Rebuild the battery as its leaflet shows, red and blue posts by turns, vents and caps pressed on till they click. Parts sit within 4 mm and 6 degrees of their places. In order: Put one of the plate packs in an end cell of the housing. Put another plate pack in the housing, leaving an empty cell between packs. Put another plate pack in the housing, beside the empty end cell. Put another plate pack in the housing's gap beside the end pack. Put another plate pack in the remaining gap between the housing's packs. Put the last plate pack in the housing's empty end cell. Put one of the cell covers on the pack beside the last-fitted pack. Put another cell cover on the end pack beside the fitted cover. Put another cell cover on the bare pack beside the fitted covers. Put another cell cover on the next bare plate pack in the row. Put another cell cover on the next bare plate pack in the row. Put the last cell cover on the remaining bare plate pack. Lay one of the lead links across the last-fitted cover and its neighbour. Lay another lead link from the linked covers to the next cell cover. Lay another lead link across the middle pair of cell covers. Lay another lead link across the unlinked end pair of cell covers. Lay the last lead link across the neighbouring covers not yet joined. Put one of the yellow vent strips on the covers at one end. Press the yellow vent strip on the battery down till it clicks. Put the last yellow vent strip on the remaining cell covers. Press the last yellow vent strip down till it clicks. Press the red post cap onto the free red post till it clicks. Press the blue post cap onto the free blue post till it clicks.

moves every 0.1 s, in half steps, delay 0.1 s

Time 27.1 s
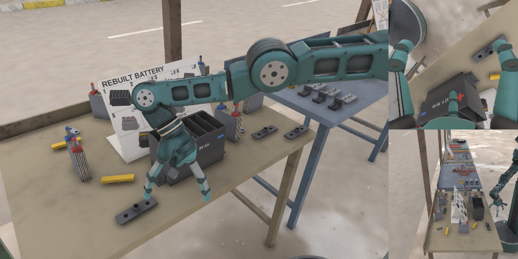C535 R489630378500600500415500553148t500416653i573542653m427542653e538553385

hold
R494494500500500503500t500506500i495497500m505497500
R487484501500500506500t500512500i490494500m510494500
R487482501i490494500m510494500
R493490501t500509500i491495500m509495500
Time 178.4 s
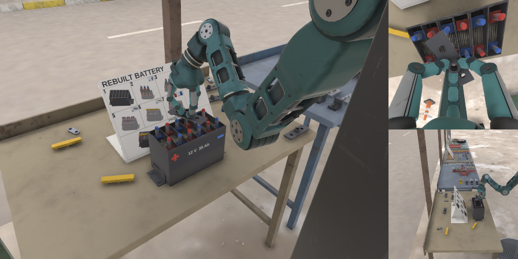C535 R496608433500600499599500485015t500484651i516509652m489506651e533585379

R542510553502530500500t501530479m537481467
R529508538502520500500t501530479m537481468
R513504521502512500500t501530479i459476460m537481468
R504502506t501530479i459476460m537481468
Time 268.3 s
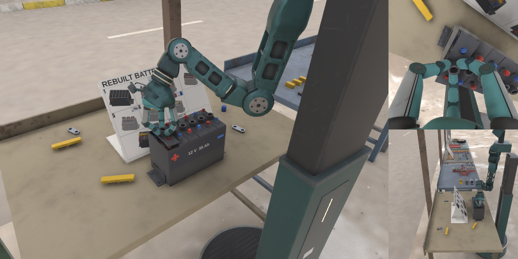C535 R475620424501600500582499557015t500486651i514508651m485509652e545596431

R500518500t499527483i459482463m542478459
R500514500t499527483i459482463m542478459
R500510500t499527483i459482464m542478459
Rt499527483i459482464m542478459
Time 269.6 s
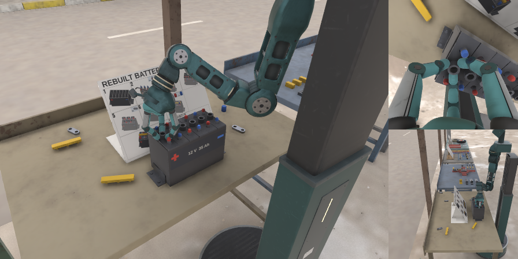C535 R475624424501600500582499557020t500483651i516509652m483510652e547596431

Rt500492500i506503500m495503500
Rt500491501i507504501m494504501
Rt500494501i508505501m493504501
Ri507504501m494504501
R502496501
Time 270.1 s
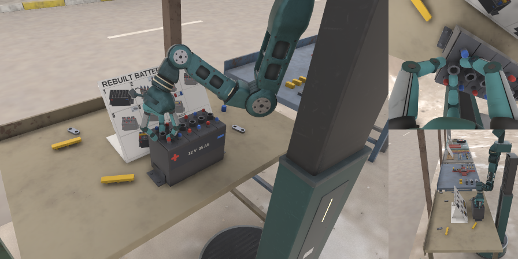C535 R475624424501600500582499557032t500475652i521512652m479512652e547596431

R502484501i504503501m496502501
R500466500i500500501m500500501
R500450500t500499500i498499500m502499500
R500450500i497498500m503498500
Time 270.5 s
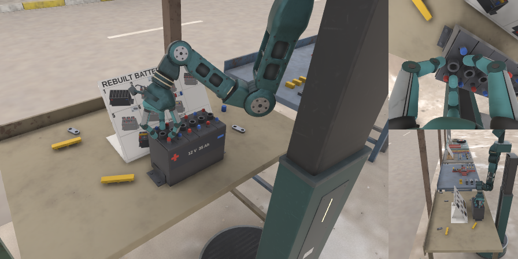C535 R475620424501600500582499557040t500475652i526515653m474515653e546596431

R500462500
R500476500
R500490500
hold
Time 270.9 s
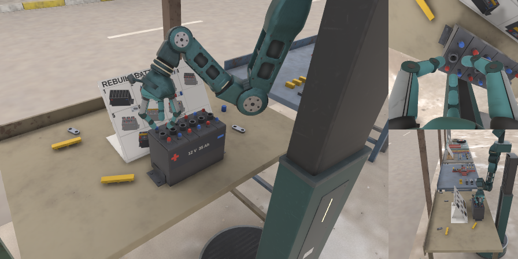C535 R475612424501600500582499557036t500474652i523513653m477513653e541595431

hold
Rt500497501i502501501m498501501
Rt500483504i514508504m486508504
Rt500466505i532519504m468519504
Rt500449500i544525500m456525500
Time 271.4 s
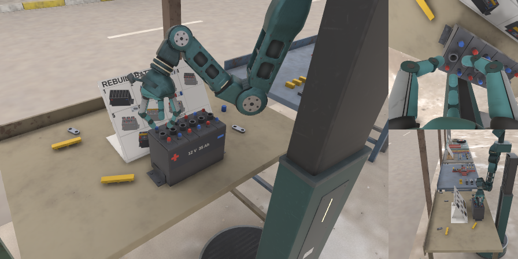C535 R475612424501600500582499557043t500470654i526515654m475515654e540595431

Rt500460497i538522496m462522496
Rt500473495
hold
hold
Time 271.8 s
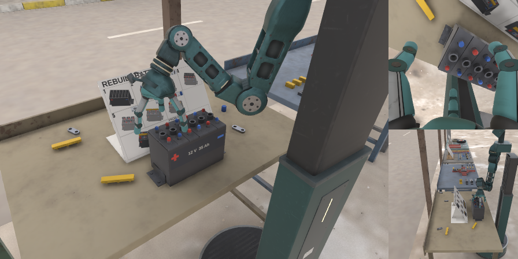C535 R475612424501600500582499557144t500419654i570540654m431540654e540595431

Rt500498499
Rt500501500
R501498507500502500500t500511500i495497500m505497500
R503494519500506500500t500513500i490495500m510494500
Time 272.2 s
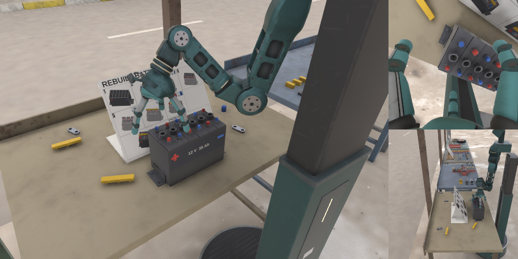C535 R475612424501600500582499557148t500415653i573542653m428542653e540595431

R504490536500512500500t500511500i490494500m510494500
R505484556500518500500t500508499i491495499m509495499
R507478577499522502500t500505500i491495500m509495500
R512474591499528502500t500505500i490494500m510494500
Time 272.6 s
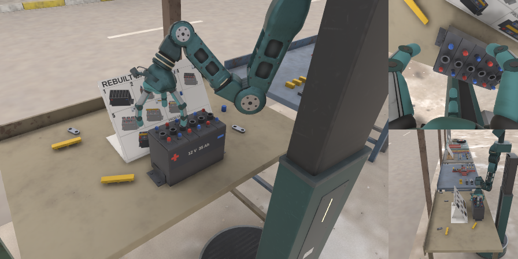C535 R476610431501600500587499550125t500429653i562536653m439535653e540595433

R513474600501532503500t500505500i490494500m511494500
R512472602501532503500t500507500i490494500m510494500
R512472602502532501500t500508500i490494500m510494500
R512472602502530501500t500508500i490494500m509495500
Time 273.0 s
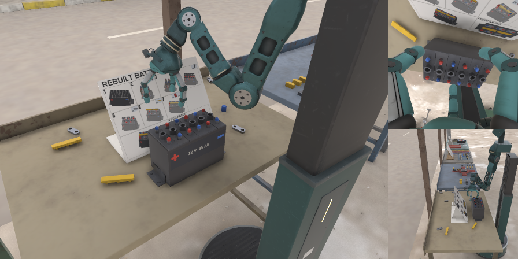C535 R478604452498600499595502530103t500436653i550529653m451529652e538594439

R513472600501530503500t500508500i496498500m504498500
R515472601501532503500t500508500i496498500m504498500
R515472601501532503500t500509500
R517472602502530501500t500499500
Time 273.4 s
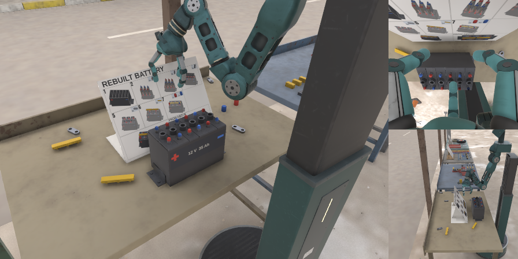C535 R481598474496600500600504507084t500446653i542524653m458524653e534592449

R517474602502528501500t500508499i486492497m514492497
R517474602503528499500t500502500i499499500m501500500
R519476601503528499500t500510499i491495499m508495499
R521480602502528496500t500501500i506504501m494504501
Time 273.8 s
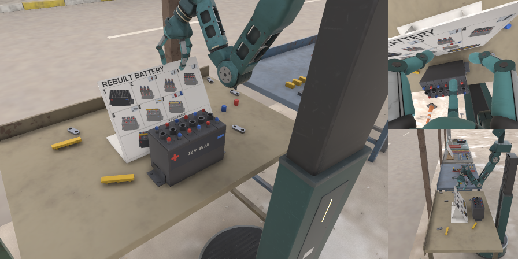C535 R484592496496600501599504485067t500453652i534520651m466519651e531587462

R523482602500528496500
R523484602500528496500
R523488602500526496500
R523490602500526496500
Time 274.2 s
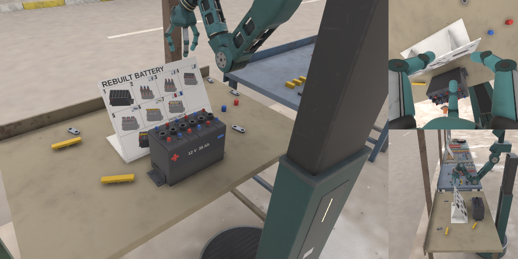C535 R489588518499600501594501465074t500454652i539523652m461522652e530580474

R525490603500526496500
R525490603499526497500
R525490603501526498500
R525490601501526498500
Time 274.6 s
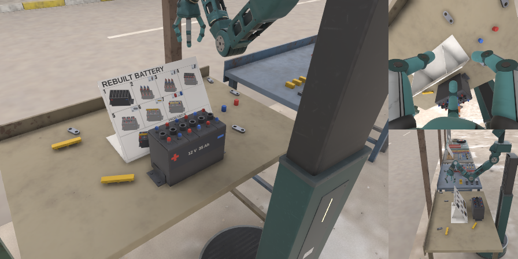C535 R495586540502600498585497447075t500454652i540523652m460523652e531570487

R525490603501528498500
R525490603501528498500
R523492598501526498500
R519492590503522499500
